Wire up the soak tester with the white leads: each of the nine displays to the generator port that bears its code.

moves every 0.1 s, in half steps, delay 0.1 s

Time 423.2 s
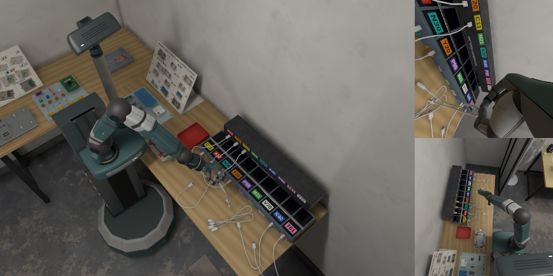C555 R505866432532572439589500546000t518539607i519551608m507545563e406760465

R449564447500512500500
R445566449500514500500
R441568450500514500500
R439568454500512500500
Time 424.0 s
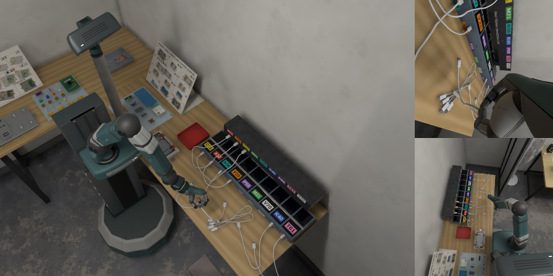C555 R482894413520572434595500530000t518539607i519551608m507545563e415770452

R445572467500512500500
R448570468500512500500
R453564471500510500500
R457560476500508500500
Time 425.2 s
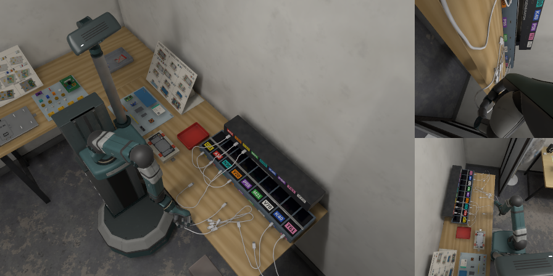C555 R460926401509572431599500513000t518539607i519551608m507545563e426797431

R499500498500500500500
hold
R500500500
hold
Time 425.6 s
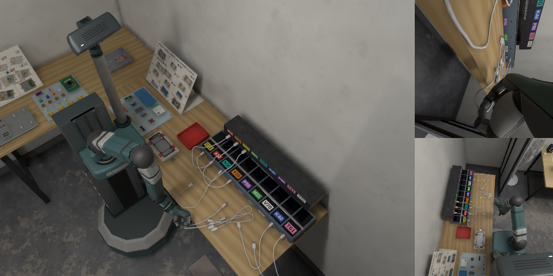C555 R460926401509572431599500513000t518539607i519551608m507545563e426797431

hold
R505490506500498500500
R510476515500496500500
R518456529500492500500
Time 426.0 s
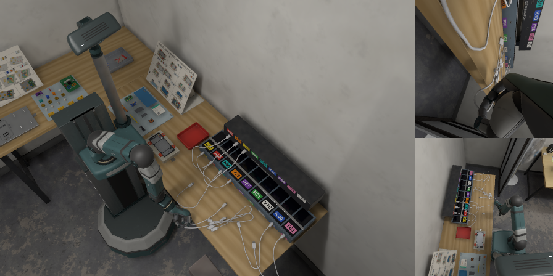C555 R461925402510572431599500514000t518539607i519551608m507545563e426796432

R526438538499488498500
R532426546499486498500
R536422551500486500500
R540422552500484500500
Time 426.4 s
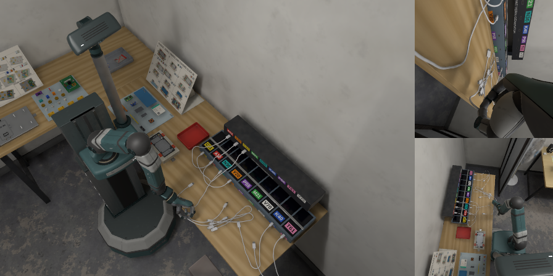C555 R466912410516572432598500522000t518539607i519551608m507545563e423785439

R541424554500484500500
R543424553500484500500
R541424554501484502500
R543428553500486500500
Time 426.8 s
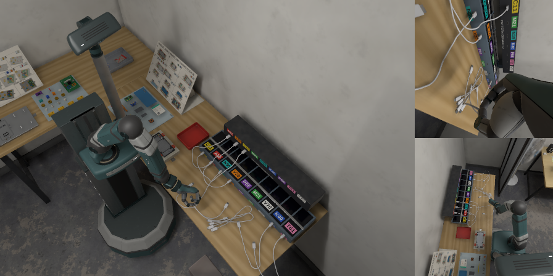C555 R475896421523571434594500533000t518539607i519551608m507545563e417772451

R543432553502486499500
R544442547500488500500
R544448544500488500500
R544452541500488500500
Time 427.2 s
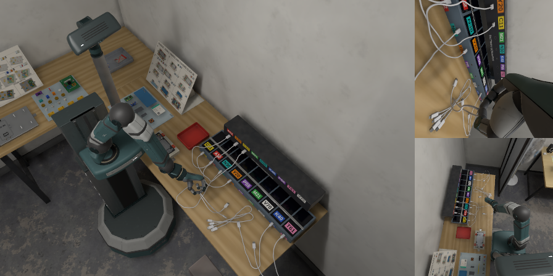C555 R484883430529572436591500542000t518539607i519551608m507545563e409763460

R543454540500490500500
R540458537500490500500
R539456535500492500500
R538456531500492500500
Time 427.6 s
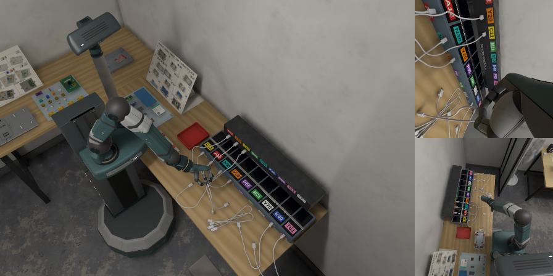C555 R493873438534572439587500548000t518539607i519551608m507545563e404759465

R538452528502494499500
R536452525502494499500
R535454523500494500500
R532456523500494500500
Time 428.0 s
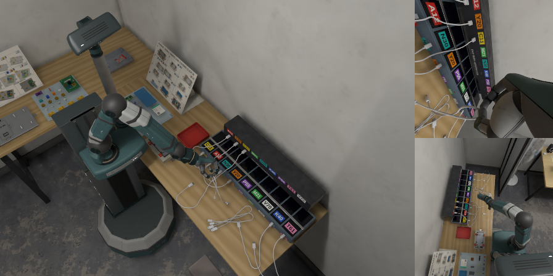C555 R501864443537572441585500552000t518539607i519551608m507545563e401757468

R529460520500494500500
R523468515
R514480511
R508490506
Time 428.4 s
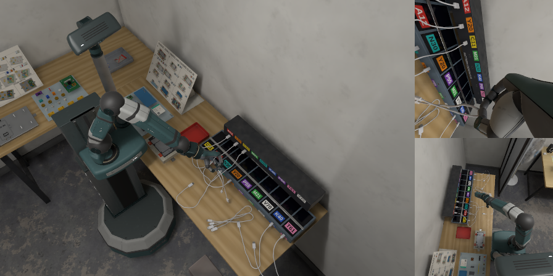C555 R506856447538572442583500555000t518539607i519551608m507545563e399756470

hold
hold
hold
R498500501500500500500
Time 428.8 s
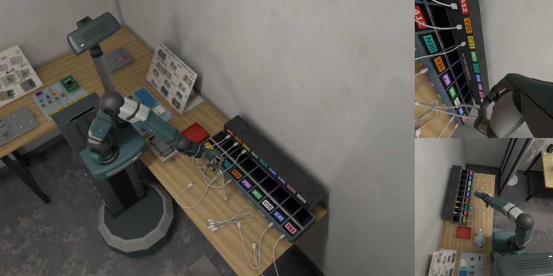C555 R507856448539572442583500555000t518539607i519551608m507545563e399756470

hold
hold
hold
hold
